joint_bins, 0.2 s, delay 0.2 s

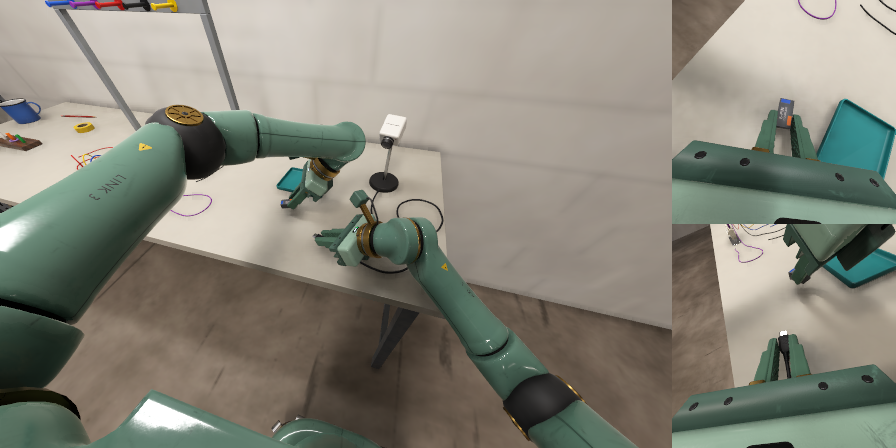R joints 47 6 -49 100 -151 71 -36, 500 137 853, 24 82 -52, 96 -29 -2, 15. L joints 106 14 -114 60 135 -134 20, 593 251 862, -18 61 -77, 96 28 0, 19. Torso joints 227. Camera 192 21 1260, 65 18 -74, 27 -96 0

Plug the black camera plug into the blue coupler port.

128 132 137 132 148 129 121 0 135 146 141 151 133 142 131 0 128
